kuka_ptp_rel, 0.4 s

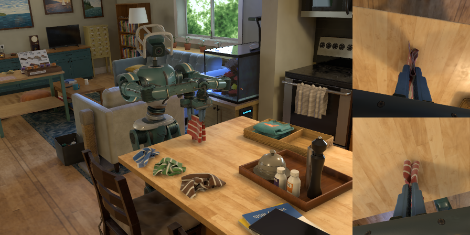R joints 95 8 -86 69 98 -99 -114, 499 -1 159, -10 1 -99, -6 -100 0, 4. L joints 86 18 -78 108 83 -100 85, 392 4 137, 11 -3 -99, 7 100 -2, 9. Torso joints 458. Base. Camera 1977 -1176 843, -78 53 -33, 57 82 -5

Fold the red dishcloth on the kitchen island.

R: PTP_REL {A1 1.53, A2 2.63, A3 1.85, A4 2.43, A5 1.93, A6 -1.31, A7 13.30}
R: GRIP(4.1)
L: PTP_REL {A1 1.84, A2 2.31, A3 2.56, A4 0.26, A5 2.58, A6 -0.70, A7 -14.70}
L: GRIP(6.5)
